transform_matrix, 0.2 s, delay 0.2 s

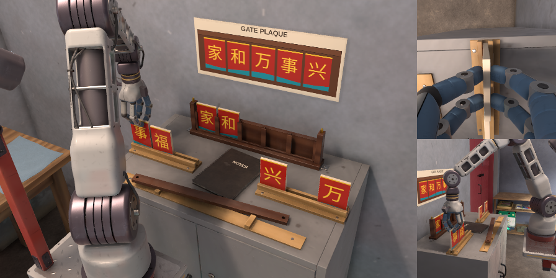R 716 279 125, 0 0 -100, 100 -1 0, 2, tips 18 -8 145, 18 9 145, -18 9 145, -18 -9 145. Base. Camera -154 -545 837, 70 44 -56, 50 -86 -6
matrix: 0.008 1.000 0.002 0.716 1.000 -0.008 0.001 0.279 0.001 0.002 -1.000 0.125; gripper: 0.002; thumb: 0.018 -0.008 0.145; index: 0.018 0.009 0.145; middle: -0.018 0.009 0.145; ring: -0.018 -0.009 0.145
base: 0.000 0.000 0.000

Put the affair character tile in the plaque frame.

matrix: 0.008 1.000 0.001 0.737 1.000 -0.008 0.000 0.278 0.000 0.001 -1.000 0.203; gripper: 0.000; thumb: 0.018 0.010 0.135; index: 0.018 -0.017 0.130; middle: -0.018 -0.017 0.131; ring: -0.018 0.016 0.131
